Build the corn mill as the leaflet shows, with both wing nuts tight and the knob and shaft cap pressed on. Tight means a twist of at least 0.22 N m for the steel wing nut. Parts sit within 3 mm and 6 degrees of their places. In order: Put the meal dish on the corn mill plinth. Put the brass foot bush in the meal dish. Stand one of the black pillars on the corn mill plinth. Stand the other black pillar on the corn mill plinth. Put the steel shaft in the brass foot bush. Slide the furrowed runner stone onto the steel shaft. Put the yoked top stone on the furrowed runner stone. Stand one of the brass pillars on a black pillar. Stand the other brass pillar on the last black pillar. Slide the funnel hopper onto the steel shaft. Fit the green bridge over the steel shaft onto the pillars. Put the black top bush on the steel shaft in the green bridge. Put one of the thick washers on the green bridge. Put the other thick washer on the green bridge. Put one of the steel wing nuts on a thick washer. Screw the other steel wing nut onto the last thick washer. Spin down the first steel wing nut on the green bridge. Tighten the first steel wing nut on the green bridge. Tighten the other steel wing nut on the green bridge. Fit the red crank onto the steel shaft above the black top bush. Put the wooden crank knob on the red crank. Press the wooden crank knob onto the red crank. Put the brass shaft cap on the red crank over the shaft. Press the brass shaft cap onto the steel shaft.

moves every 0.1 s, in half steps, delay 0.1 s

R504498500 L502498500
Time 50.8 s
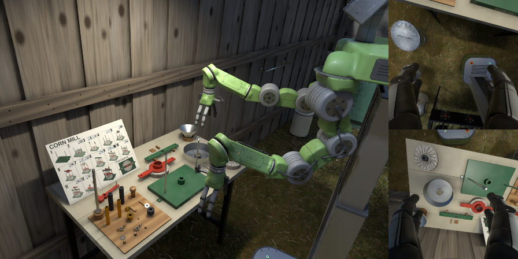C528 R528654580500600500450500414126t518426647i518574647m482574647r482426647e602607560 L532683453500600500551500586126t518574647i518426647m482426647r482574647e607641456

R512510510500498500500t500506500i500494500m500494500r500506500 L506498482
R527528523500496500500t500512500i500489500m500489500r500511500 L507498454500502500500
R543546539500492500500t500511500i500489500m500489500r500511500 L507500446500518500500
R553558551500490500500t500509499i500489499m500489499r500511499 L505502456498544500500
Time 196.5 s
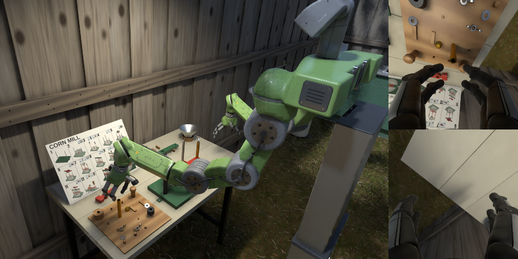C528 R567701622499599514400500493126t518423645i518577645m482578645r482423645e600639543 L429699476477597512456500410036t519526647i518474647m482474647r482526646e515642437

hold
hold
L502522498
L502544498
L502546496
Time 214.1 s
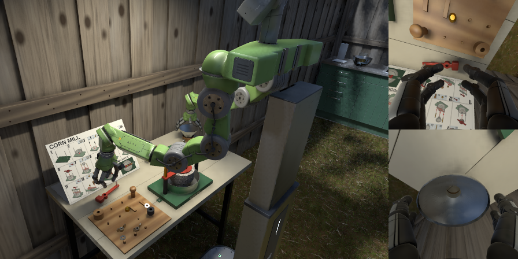C528 R508714665498597526400500494126t518416641i518584641m482584641r482416641e553634588 L414700496488599507455500411036t518526646i518474646m482474647r482526646e496646471

hold
Rt500506503i500497502m500496502r500503502
Rt500512505i500491505m500490505r500509505
Rt500514505i500488506m500487505r500512506
Ri500488504m500489504r500512504
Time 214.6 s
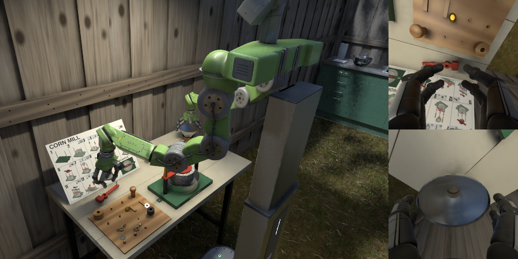C528 R508714665498597526400500494126t518421644i518581642m482581643r482419642e553634588 L414700496488599507455500411036t518526646i518474646m482474647r482526646e496646471

Rt500504501i500489502m500491502r500511502
Rm500493501r500506501
Rt500502500i500500501m500499500r500500501
Rt500502501i500484504m500483504r500518504
Rt500515504i500465504m500465504r500538504
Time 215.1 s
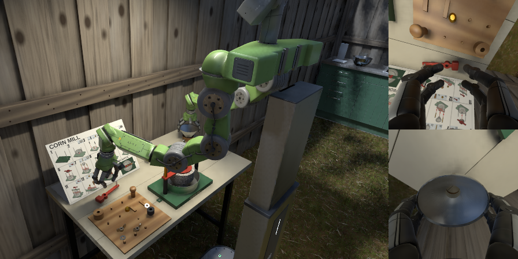C528 R508714665498597526400500494124t518429646i518569646m482570646r482429646e553634588 L414700496488599507455500411036t518526646i518474646m482474647r482526646e496646471

Rt500526505i500448500m500449501r500553500
Rt500527505i500453501m500452501r500553501
Rt500527505i500455501
Ri500456501
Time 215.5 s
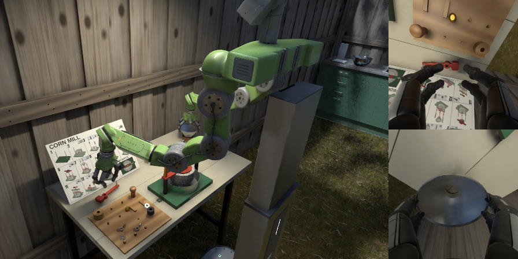C528 R508714665498597526400500494118t519430647i518564647m482566647r482431646e553634588 L414700496488599507455500411036t518526646i518474646m482474647r482526646e496646471

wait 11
R502494498
R502480498
R502466498
R502462498
R504468496
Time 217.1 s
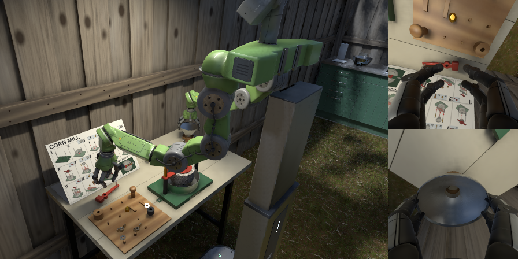C528 R508710665498597526400500494118t519430647i518564647m482566647r482431646e554635587 L414700496488599506455500411036t518526646i518474646m482474647r482526646e496646471

R502480496
R502492498
hold
hold
